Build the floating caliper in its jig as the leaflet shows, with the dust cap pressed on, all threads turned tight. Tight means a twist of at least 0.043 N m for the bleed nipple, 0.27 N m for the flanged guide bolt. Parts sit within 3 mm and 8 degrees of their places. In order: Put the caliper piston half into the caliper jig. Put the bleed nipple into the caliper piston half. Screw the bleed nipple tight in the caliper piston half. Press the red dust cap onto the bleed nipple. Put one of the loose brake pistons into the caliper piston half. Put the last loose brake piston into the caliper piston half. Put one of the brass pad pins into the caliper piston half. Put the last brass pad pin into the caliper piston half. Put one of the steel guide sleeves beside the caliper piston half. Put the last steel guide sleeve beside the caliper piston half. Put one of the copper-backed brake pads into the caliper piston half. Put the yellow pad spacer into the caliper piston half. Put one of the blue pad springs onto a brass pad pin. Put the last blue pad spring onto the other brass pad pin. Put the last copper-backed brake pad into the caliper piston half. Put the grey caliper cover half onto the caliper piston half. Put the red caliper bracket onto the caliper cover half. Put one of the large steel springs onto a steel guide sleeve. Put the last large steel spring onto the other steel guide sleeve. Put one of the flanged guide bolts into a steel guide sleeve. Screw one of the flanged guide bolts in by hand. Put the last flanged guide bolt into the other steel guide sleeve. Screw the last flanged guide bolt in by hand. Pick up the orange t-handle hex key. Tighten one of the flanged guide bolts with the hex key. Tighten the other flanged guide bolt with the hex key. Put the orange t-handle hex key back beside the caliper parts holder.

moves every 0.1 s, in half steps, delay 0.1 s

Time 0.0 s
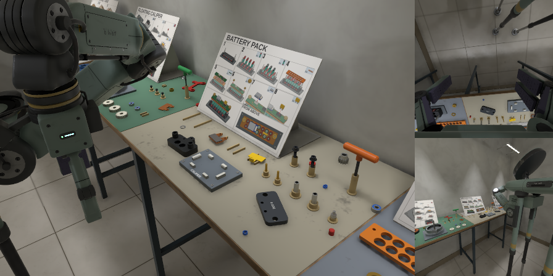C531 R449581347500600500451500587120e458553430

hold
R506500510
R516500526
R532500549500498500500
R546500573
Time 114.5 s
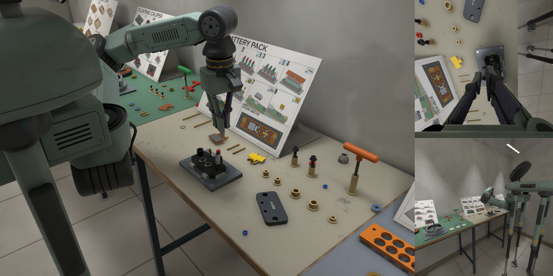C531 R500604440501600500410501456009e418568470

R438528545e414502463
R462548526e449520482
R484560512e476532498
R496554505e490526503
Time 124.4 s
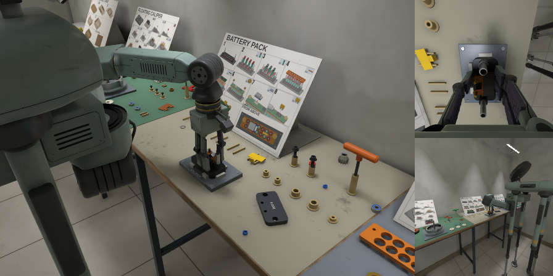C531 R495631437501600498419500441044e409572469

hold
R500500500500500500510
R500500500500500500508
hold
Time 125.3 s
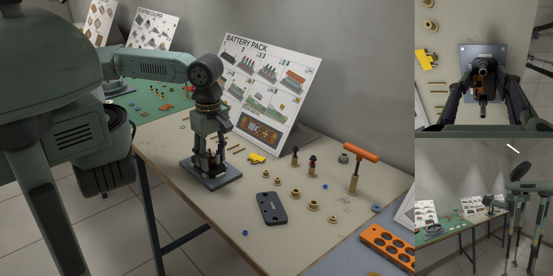C531 R495630437501600498419500441052e409572469

R500436500
R505426501500498500466
R524436509500496500500
R545458517501492502500
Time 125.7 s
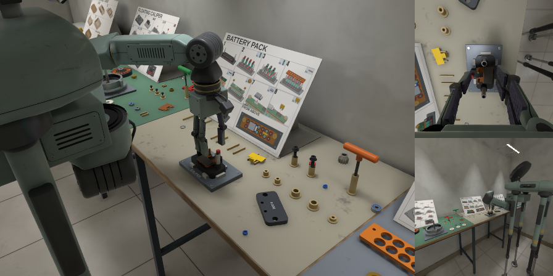C531 R496616438502600498420500440050e409567467

R571478525501486502500
R589498530501480502500e592498524
R595520534503480501500e597516528
R590540532503482501500
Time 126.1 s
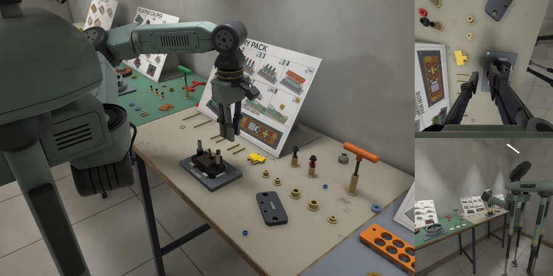C531 R511613443500600499427499432018e423563469

R563556523503488501500
R533564513502492499500
R513556506
R504540502
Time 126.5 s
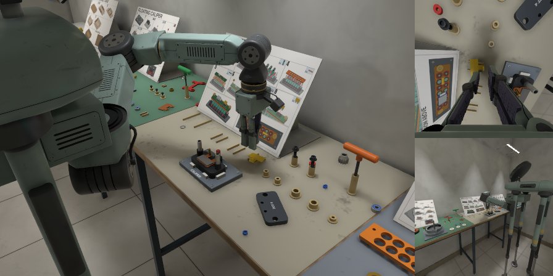C531 R523625447499600500433499426018e436567473

R500518500
R499506498
hold
hold
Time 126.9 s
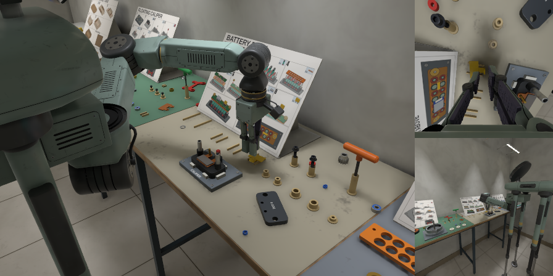C531 R523628447500600500433500426018e437569474

R498518501
R497534502
R497538502
R497530499
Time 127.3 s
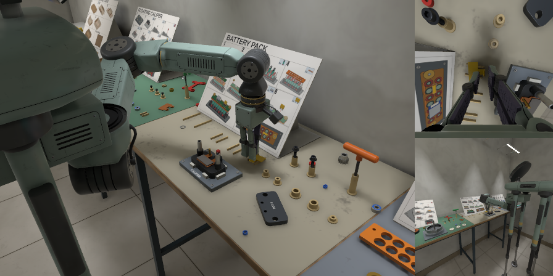C531 R523633448500600500433500426018e436571474

R499516498
hold
hold
R500500500500500500482
hold
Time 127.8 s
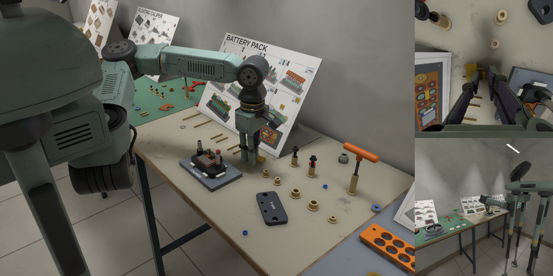C531 R522636447500600500433500426018e436572475

hold
hold
hold
hold
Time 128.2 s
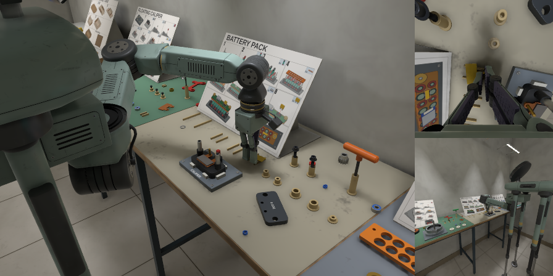C531 R522636447500600500433500426004e436572475

hold
hold
R500482500
R498460501
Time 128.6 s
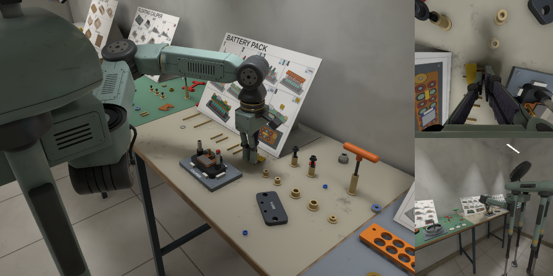C531 R522636447500600500433500426003e436572475

R491434496500502500500
R480416494
R457410486501506502500
R435418478501510502500
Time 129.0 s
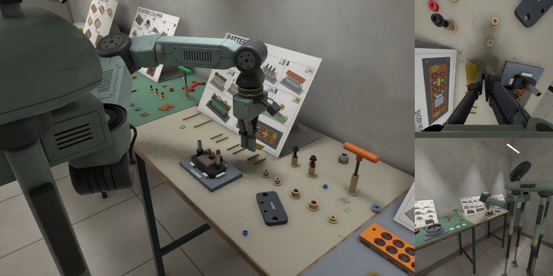C531 R520623447500600500432500427003e434567473

R415442472498514501500
R401462469498516501500
R399484468499516503500
R406498468499514503500
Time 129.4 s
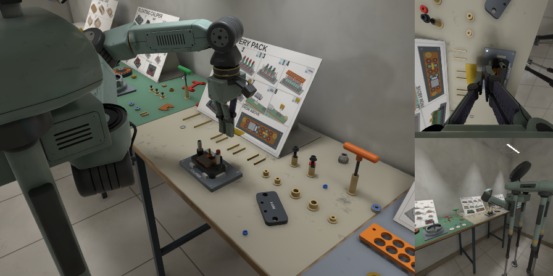C531 R504610442501600500426501433003e418564469

R423518474499512503500
R439534481498510501500
R463552490498506501500
R485558495
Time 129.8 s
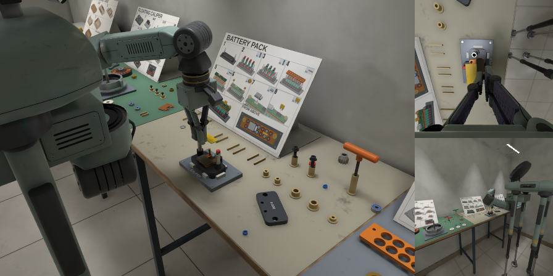C531 R487612436501600501420501440003e403570466

R496548498
R499534498
R500516500
hold
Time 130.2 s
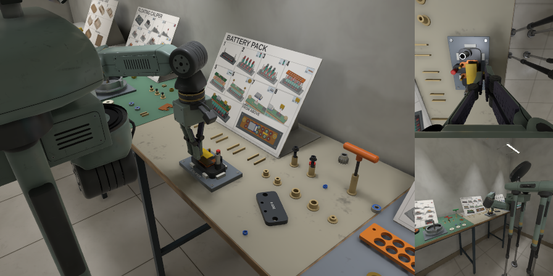C531 R485623435500600500419500441003e401576466

hold
hold
R500502500
R500508500
R500512500
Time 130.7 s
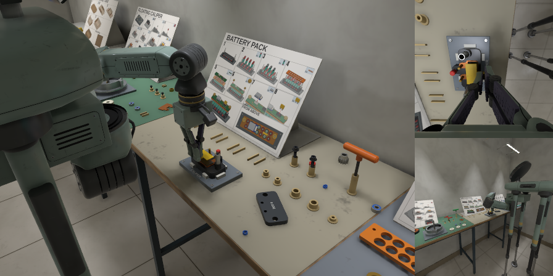C531 R485624435500600500419500441003e401576466

R500512500
R500512500
R500510500
R500508500
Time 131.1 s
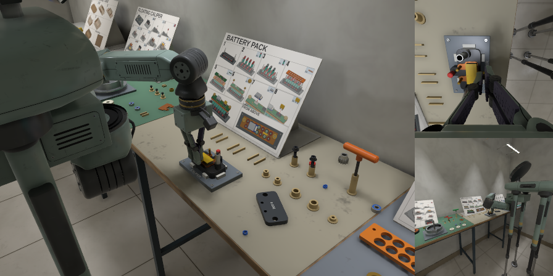C531 R485626435500600500419500441003e401578467

hold
hold
hold
R499500498500500500510
R500500500500500500508
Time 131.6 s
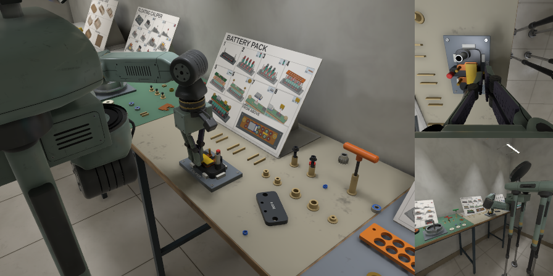C531 R485627435500600500419500441003e401578467

R500500500
hold
hold
hold
R500482500
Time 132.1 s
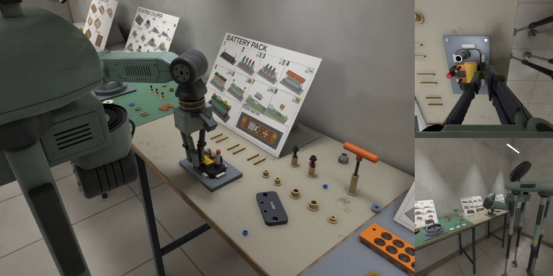C531 R485627435500600500419500441014e401578467

R500462500
R502444499500498500500
R506436494500492500510
R523444479500476500500
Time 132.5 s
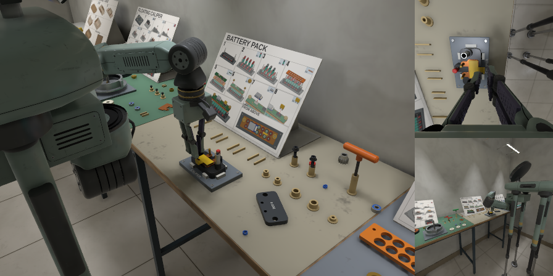C531 R485618435500600500420500440014e401575466

R540464462500458500500
R558482441498436501500e574426499
R566494423500418500500e602444511
R564500412500412500500e610452508
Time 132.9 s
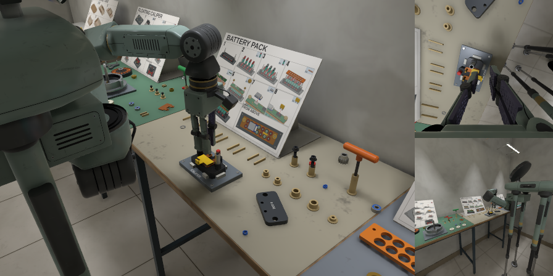C531 R494611425500600500447500415024e411561465

R557502405499408498500e620470509
R548500398499406498500e628490511
R540502396499408498500e635504507
R534508398499408498500e636508497
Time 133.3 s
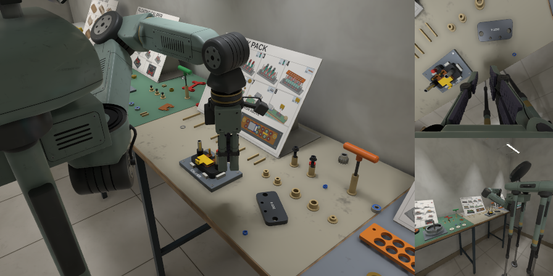C531 R506611405499600501512501401024e437553467

R530516400499412498500e632506486
R524538416499428498500e620524486
R518560437499446498500e606552494
R510568466497468499500e577568503
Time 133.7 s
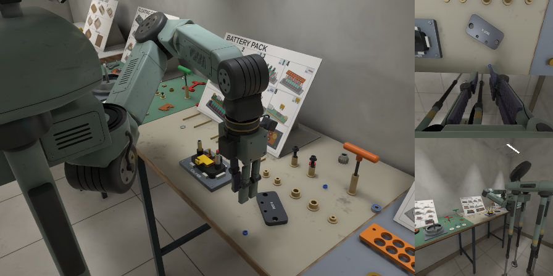C531 R511617385500600501564501423024e465555464

R505568481497484499500e547552504
R502554492499494498500e518526503
R499536498
R498518501
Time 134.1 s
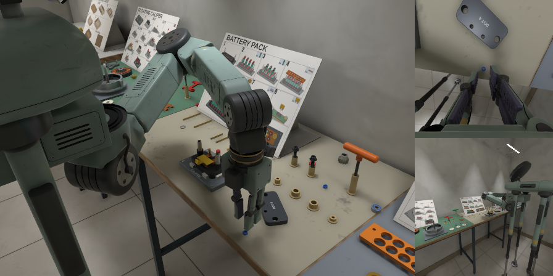C531 R512630381500600500572500431024e477565464

hold
R500500500
hold
hold
R500514500
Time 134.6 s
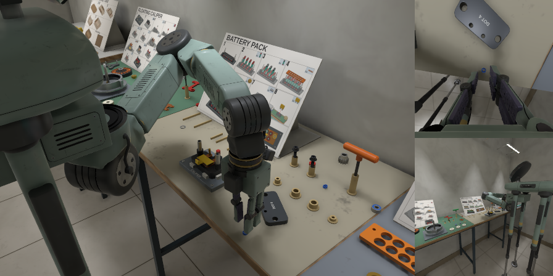C531 R512631382500600500572500431024e477566465

R499530503
R499534503
R500530500
R499518498
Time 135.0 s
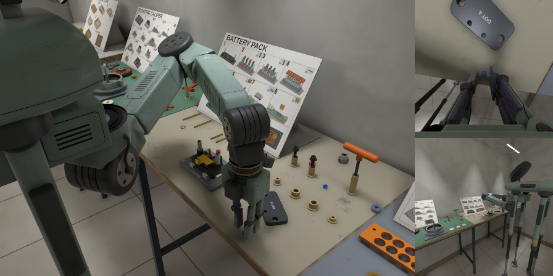C531 R512637382500600500572500431024e477568465

hold
hold
R500500500500500500483
hold
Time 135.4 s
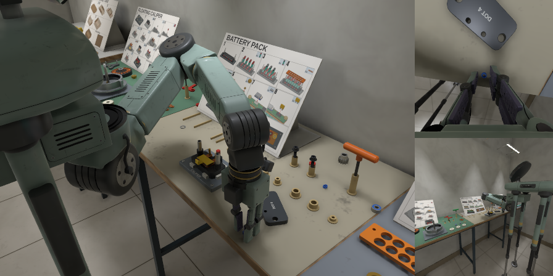C531 R512638382500600500572500431024e478568465

hold
hold
hold
hold
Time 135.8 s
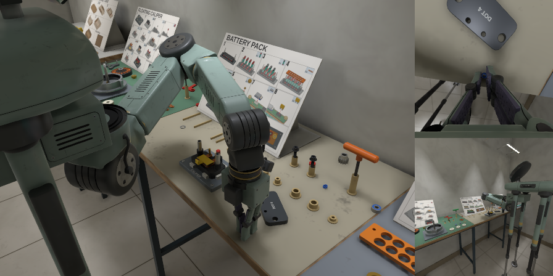C531 R512638382500600500572500431009e478568465

R500500500500500500497
hold
hold
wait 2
R501482502
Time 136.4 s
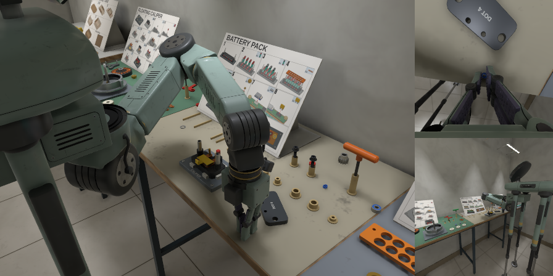C531 R512638382500600500572500431009e478568465

R500458504
R497430511
R495410522500502500500e464484510
R489404547498504501500
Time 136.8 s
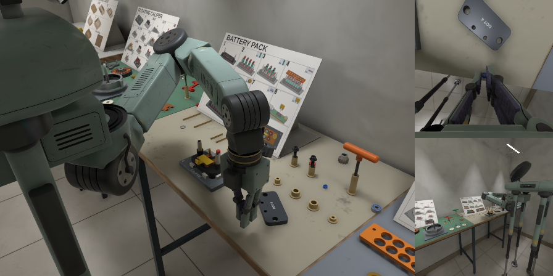C531 R512627383500600500572500431009e475565465

R481414570499506503500
R477436593501508502500
R474458607501510502500
R472482615501510502500e382530525
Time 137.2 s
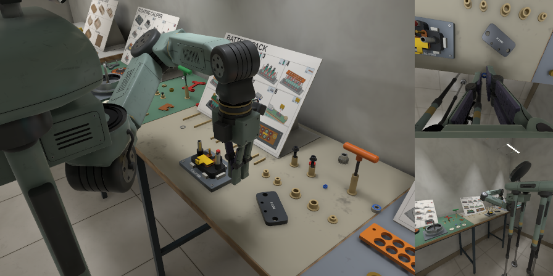C531 R508611400500600500569499427009e459567471

R471496618501510502500e364504507
R470500616503510501500e366494495
R470502609503510501500e387498487
R476506599501510502500e405496483
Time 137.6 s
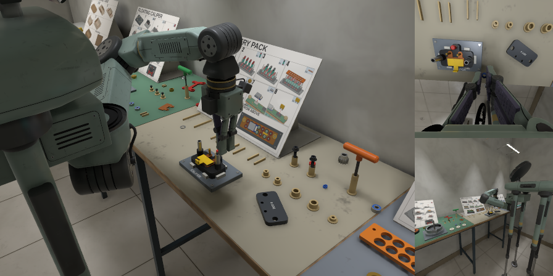C531 R502609424500600500563500422009e432570474

R480516582500508500500e427504484
R487534555502504499500
R491552531
R497550514503502501500
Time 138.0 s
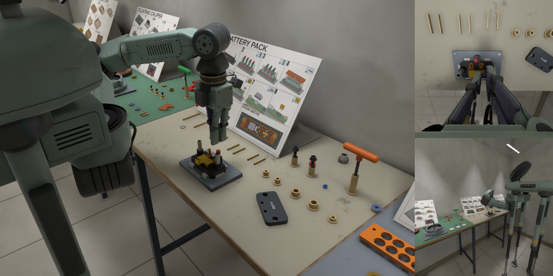C531 R498615439500600499559499420009e416573471

R499536503
R502518499
hold
R500500500
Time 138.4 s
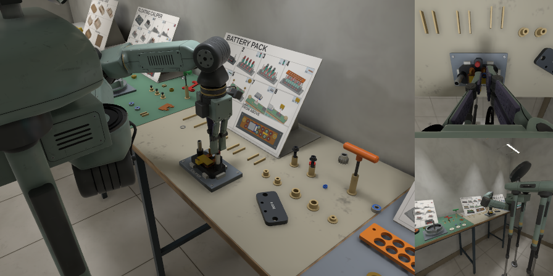C531 R498621440500600500559500419009e415577472

hold
hold
R498500501
R497502502
R498506501
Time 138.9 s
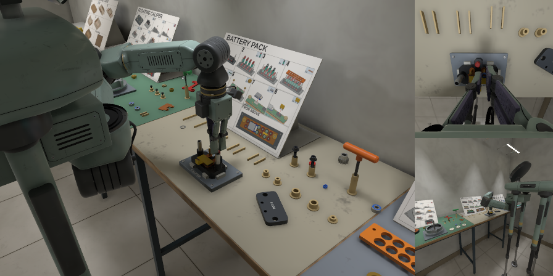C531 R498621440500600500559500419009e415577472

R498508501
R500506500
R500506500
R500508500
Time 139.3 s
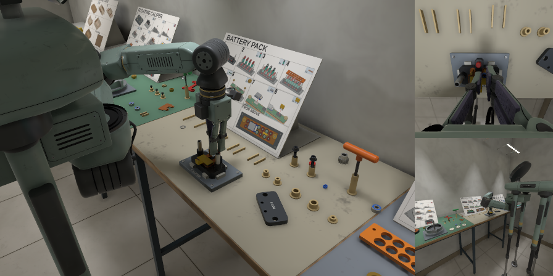C531 R497623441500600500559500419009e414577472

R500508500
R502510499
R502510499
R502510499
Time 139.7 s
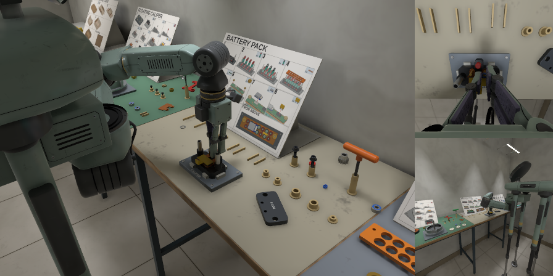C531 R497624441500600500559500419009e414578472

R500508500
R499506498
hold
R500500500
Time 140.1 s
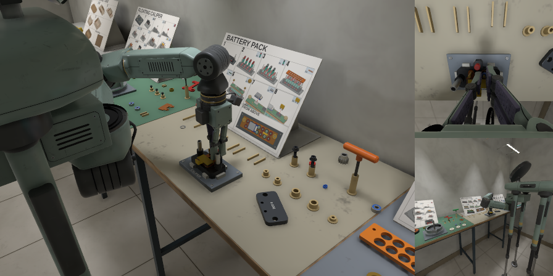C531 R497626440500600500559500419009e414579472

hold
R500500500500500500505
hold
R499500503
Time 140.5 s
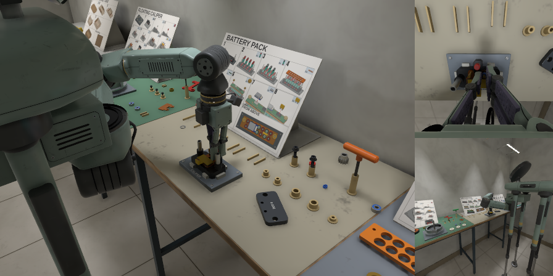C531 R497626440500600500559500419010e414579472

hold
hold
hold
hold
R501500497
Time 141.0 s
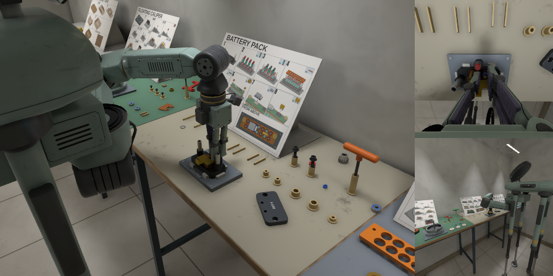C531 R497626441500600500559500419014e414579472

hold
hold
hold
hold
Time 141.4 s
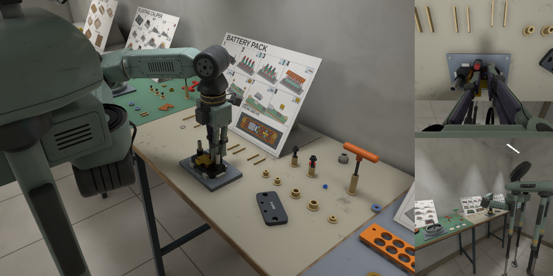C531 R497626440500600500559500419014e414579472

R499500498
R495500496
R495500496
hold
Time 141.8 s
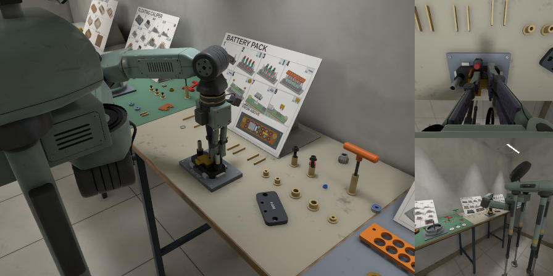C531 R497626440500600500559500419014e414579472

R499500498
hold
hold
R500496500
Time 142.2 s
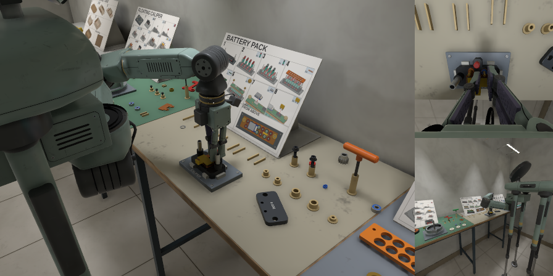C531 R497626440500600500559500419014e414579472

R500482500
R500464500
R503442501
R508430498499504498510e510456489
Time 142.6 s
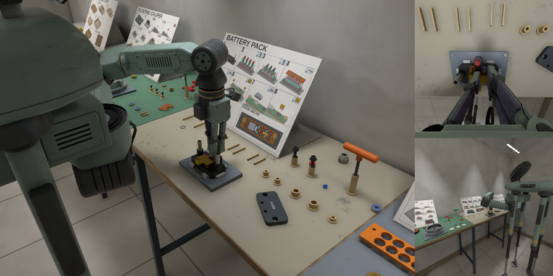C531 R497621440500600500559500419014e414577472

R525440492501518497500e527458495
R549456484502532496500
R575478478505548497500
R597494471507562496500
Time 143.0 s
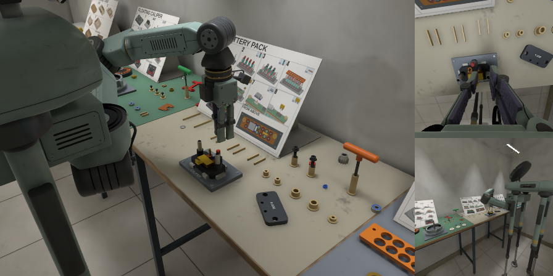C531 R504609437502600501545500411024e420569471

R607502468509570495500
R612500465510572494500
R612500465512572493500
R614500464512574493500
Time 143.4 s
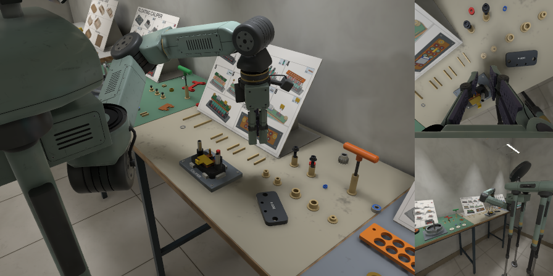C531 R527609430507600506495506400024e445569474

R613502467513574494500
R613504467514574496500
R606516466515568498500
R596532470515560498500
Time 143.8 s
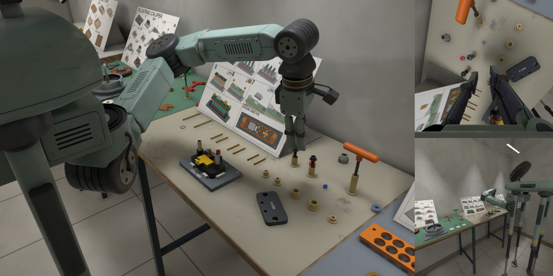C531 R551609423513599510445515418024e469569469

R574552479512546497500
R552568485510534497500
R529574494505520497500
R514570496502510499500e510540505
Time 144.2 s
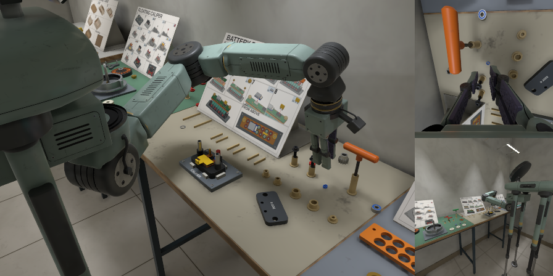C531 R565621418517598513423521440024e483574464

R504552500e502534508
R500534500
R498516501
hold
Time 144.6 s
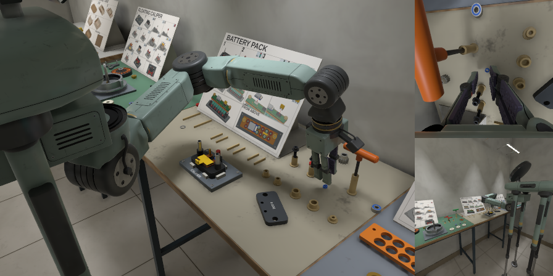C531 R566631418517598513421522442024e485580465

hold
hold
R501518502
R501534502502500499500
R500536500
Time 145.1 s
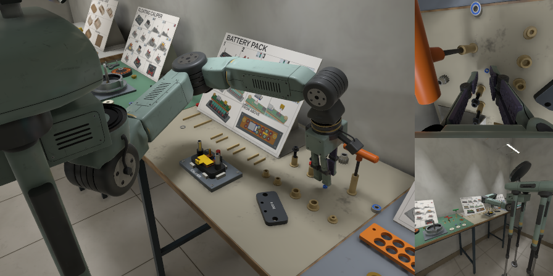C531 R566632418518598513421522442024e484581466

R500528500
R500516500
hold
hold
